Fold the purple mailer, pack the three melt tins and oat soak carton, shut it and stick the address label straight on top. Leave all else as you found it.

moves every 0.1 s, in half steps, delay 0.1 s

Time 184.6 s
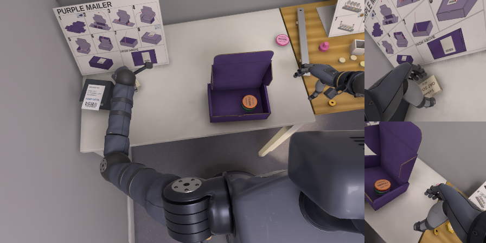C570 R596706356480598503463490592083t515497624i521596625m503595625r487597622l472597606e681650286 L424733380500600500554500416063t515493625i521415625m504414625r487414621l472414609e434682279

L500516498t500496500i500505500m500505500r500505500l500504500
Lt500496500i500505500m500505500r500505500l500505500
L500500500t500496500i500505500m500505500r500505500l500505500
Lt500496500i500505500m500505500r500505500l500504500
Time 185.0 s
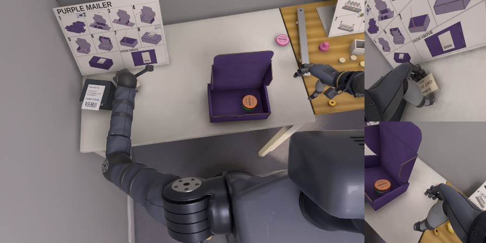C570 R597706355480598503463490592083t515497624i521596625m503595625r487597622l472597606e681650286 L424735380500600501554501416053t515488625i521421625m504420625r487420621l473420609e435682278

Lt500496500i500505500m500505500r500505500l500505500
Lt500496500i500505500m500505500r500505500l500505500
Lt500501500i501500500m500505500r500505500l500504500
Lt500498500i500501500m499500500r500505500l500504500
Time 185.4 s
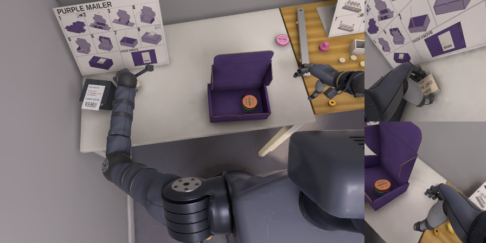C570 R597706355480598503463490592083t515497624i521596625m503595625r487597622l472597606e681650286 L424735380500600500554501416047t515487625i521425625m504426626r487426622l473425609e435682279

Lt500492499i500502499m500500499r501500500
Lt500486498i500505499m500500499r501500500
Lt500489498m500502499r500502500
Lt500490499i500506500m500504500r500503499l500501500
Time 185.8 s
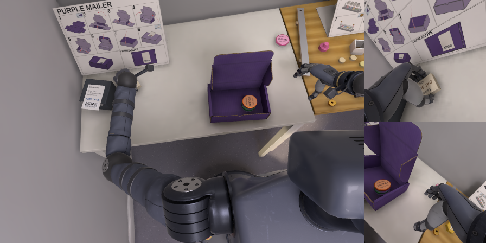C570 R596706356480598503463490592083t515497624i521596625m503595625r487597622l472597606e681650286 L424735380500600500554501416045t516485624i521425625m504425625r488425622l473428609e435682279

L500494500i499507499
L502470498
L505444497i500506499
L512424492
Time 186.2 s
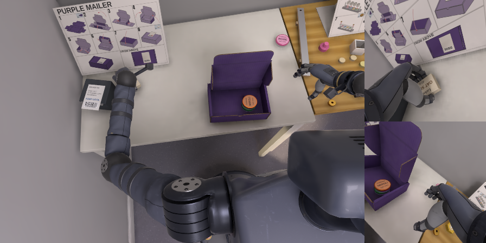C570 R596706356480598503463490592083t515497624i521596625m503595625r487597622l472597606e681650286 L424729380500600501554501416045t516486624i521426625m504426625r487427621l473429609e434681278

L523418486500502500500
L537426479500504500500
L547442471498506500500e481484484
L561464461498508500500e484490478
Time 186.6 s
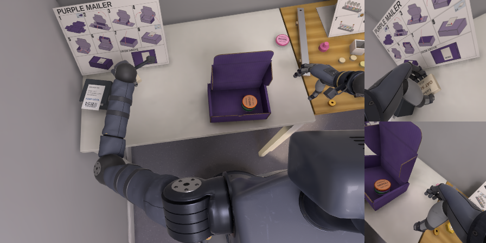C570 R597706355480598503463490592083t515497624i521596625m503595625r487597622l472597606e681650286 L431714376499600501552501415045t516486624i521426625m504426625r487427621l473429609e430677275

L574482456500512500500
L581494451500514500500
L582498449498516500500
L584500449498516500500
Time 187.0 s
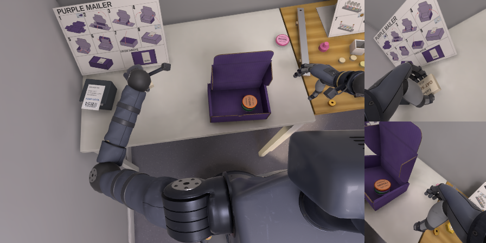C570 R596706355480598503463490592083t515497624i521596625m503595625r487597622l472597606e681650286 L448711366499600501544501410045t516486624i521426625m504426625r487427621l473429609e428678270

L586502450498516498500
L584502449500516498500
L584500449500514500500
L584500449498514500500
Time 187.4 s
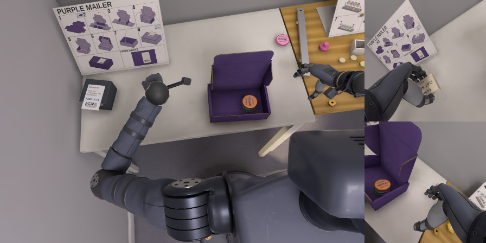C570 R596706355480598503463490592083t515497624i521596625m503595625r487597622l472597606e681650286 L466711355499600501533501406045t516486624i521426625m504426625r487427621l473429609e429681266

L583500451498516500500
L583500451500516500500e514516503
L584500449500516500500
L585498454498516500500
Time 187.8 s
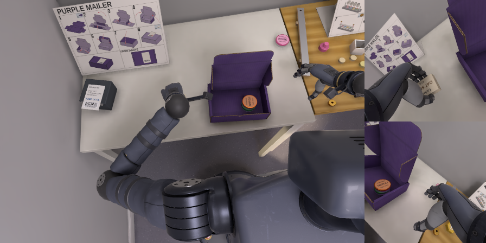C570 R596706356480598503463490592083t515497624i521596625m503595625r487597622l472597606e681650286 L484711344499600501522501402045t516486624i521426625m504426625r487427621l473429609e433685266

L586500458498514500500
L588500467500514500500
L591500475500514498500
L593500486498516498500
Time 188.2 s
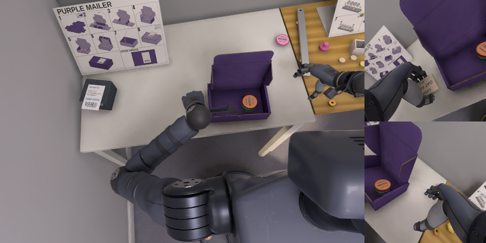C570 R596706355480598503463490592083t515497624i521596625m503595625r487597622l472597606e681650286 L501711337499600501513501401045t516486624i521426625m504426625r487427621l473429609e439691269

L593500494498516500500
L594500500500514500500e569524553
L593500506500514500500
L579504524500512500500
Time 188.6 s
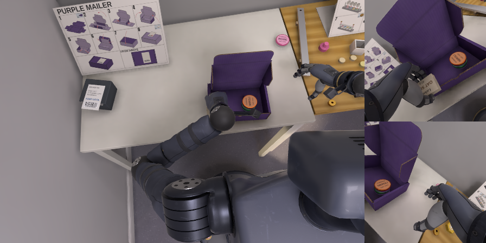C570 R597706355480598503463490592083t515497624i521596625m503595625r487597622l472597606e681651286 L523711337500600500500500400045t516486624i521426625m504426625r487427621l473429609e457699282

L561510543500508500500
L537520560
L519530567
L509546549500500498500
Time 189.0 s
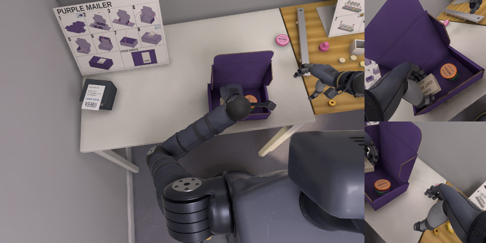C570 R597706356480598503463490592083t515497624i521596625m503595625r487597622l472597606e681651286 L532715346499600500497500400045t516486624i521426625m504426625r487427621l473429609e465699288

L502560523
L499568506e490508478
L498564502t500492499i500504499m500502499r500501500
L498550500t500497500i500501500m500501500r500501500
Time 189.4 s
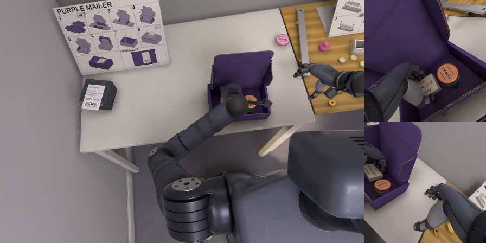C570 R597706355480598503463490592083t515497624i521596625m503595625r487597622l472597606e681650286 L533729351500600500497500400045t516486624i521426625m504426625r487427621l473429609e465700285

L500536500t500501500i500499500m500499500r500499500l500499500
L500518500t500502500i500498500m500498500r500498500l500497500
Lt500503500i500497500m500496500r500496500l500496500
Lt500504500i500496500m500495500r500495500l500495500
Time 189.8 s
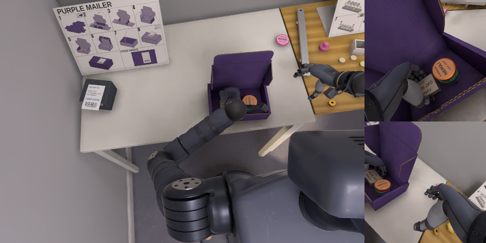C570 R597706356480598503463490592083t515497624i521596625m503595625r487597622l472597606e681650286 L533734351500600500497500400049t516488624i521424625m504425625r487425621l473427609e465701284

Lt500506500i500491500m500490500r500490500l500486500
Lt499503500m500492500
Lr500494500
R499500506t500501500m501499500r500497500l500498501 L500494500t499501500i500496500m500497500r500496500l500496499
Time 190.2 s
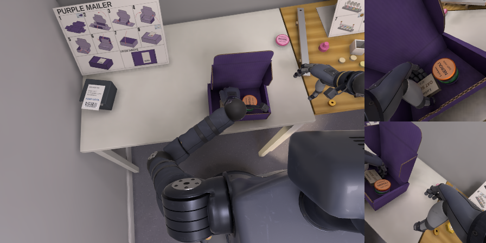C570 R597706356480598503463490592083t515497624i521596625m503595625r487597622l472597606e681650286 L533734351500600500497500400063t515493624i521416625m504415625r487415621l473413609e465701284

R500504533499494494500t500506501i500498501m501498501 L500458498m500498500r500497500l500498500
R502510562500488490500t500503500i500498500r500498500 L499422496t500501500
R503512578500486488500t500505500i500497500 L498410489
R502512580499486485500t500508501i500496500m500498500 L495422475t500504500i500496500m500496500r500496500l500497499e498486522
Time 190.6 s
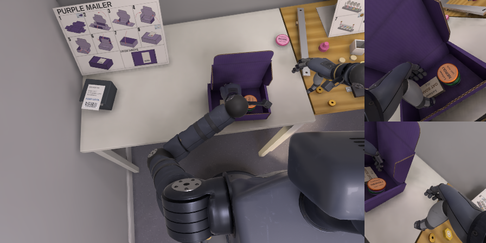C570 R597708367486599501457493590077t515502625i521593626m504593626r487594622l472595607e677656294 L533720350500600501497501400066t515494624i521413625m504413625r487412621l473410609e466700287

R503510578500488488500t500498500i500500499m500500499 L488444449t500505500i500494500m500494500r500494500l500495498e484492501
R501510578500488488500i500501500 L473466429500502500500t500503500i500497500m500496500r500497500l500497499
R501512578500488488500t500495499 L451478437501506496500t500506500i500495500m500494500r500495500l500495498
R499512577502488490500i500501500 L428484461501510494500l499496498
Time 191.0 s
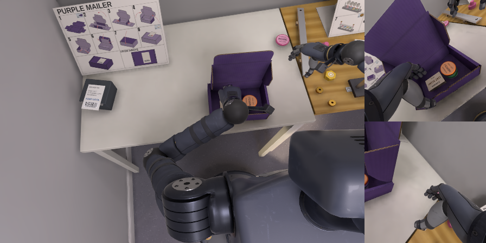C570 R598710383495600499448498585078t515501625i521593626m504593625r487594622l472595607e669660306 L527711338501600502495502400077t515499624i521408625m504407625r487407622l473406608e459698283

R498512579502488492500 L412490482502514492500
R498512579501488494500 L402492493502516490500t500501500
R499512577501490496500 L399490496504516489500l500500501
R499512575502490498500 L399488496504516489500l501502501
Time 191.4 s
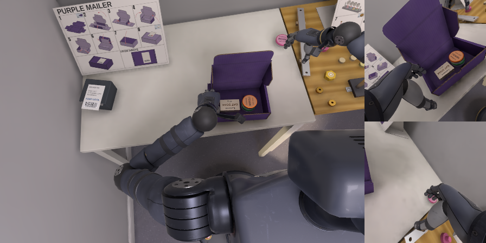C570 R598713400499600499440500580078t515500624i521593625m504593625r487594622l472595607e658663316 L508709336508600503484504401084t515503624i521405625m504404625r487404622l472403606e435688267

R499512575502490498500 L399488496504516489500l500500501e396388418
R499512577502492498500 L399490496504514489500e409368423
R498514579500492498500 L399490496504514489500
R498512573500492500500 L405490497504514491500l500499500
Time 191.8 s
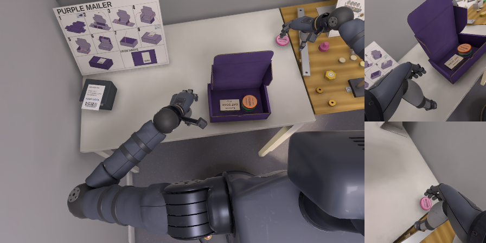C570 R597716417500600499435501576078t515500624i521593625m504593625r487594622l472595607e644663327 L486707334517598505473509404084t515503624i521405625m504404625r487404622l472404606e416661250

R499508545502494500500 L441492500501510494500l500501501
L479496502501504496500l500501500
Ll500499500
R504500499
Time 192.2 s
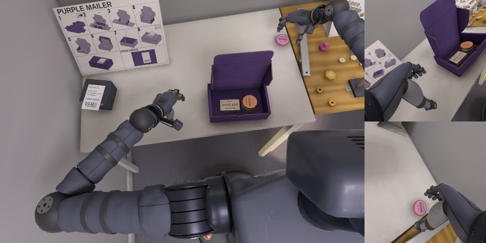C570 R597717423500600500433500574078t515500624i521593625m504593625r487594622l472595607e637662331 L479706335520598505469511405084t515503624i521405625m504404625r487404622l473405607e412649247

hold
hold
hold
hold
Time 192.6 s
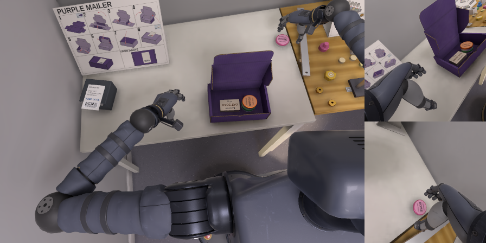C570 R597717423500600500433500574078t515500624i521593625m504593625r487594622l472595607e637663331 L479706335520598505469511405084t515503624i521405625m504404625r487404622l472403606e412649247

L500500498
hold
hold
hold
B504500500
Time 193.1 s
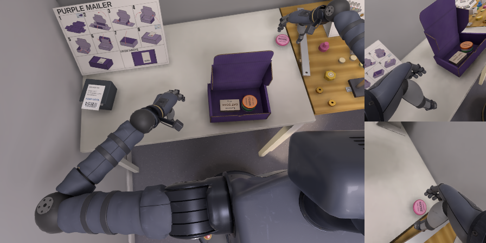C570 R597717423500600500433500574078t515500624i521593625m504593625r487594622l472595607e637663331 L479706334520598505469511405084t515503624i521405625m504404625r487404622l472403606e412648247

R500500500 B514500500
B522500500
B521500500
hold
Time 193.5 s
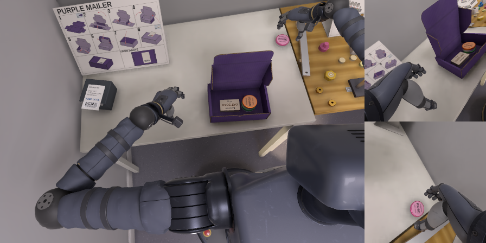C570 R596716427500600501433499574078t515500624i521593625m504593625r487594622l472595607e637663336 L478705339520598505469511405084t515503624i521405625m504404625r487404622l472403606e412648252

hold
L503494486
hold
hold
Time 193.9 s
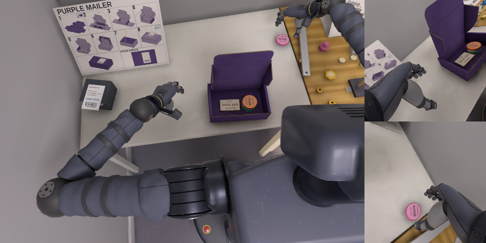C570 R596717430500600500433500574078t515500624i521593625m504593625r487594622l472595607e636663339 L478706342520598505469511405084t515503624i521405625m504404625r487404622l472403606e411649255

hold
hold
hold
hold
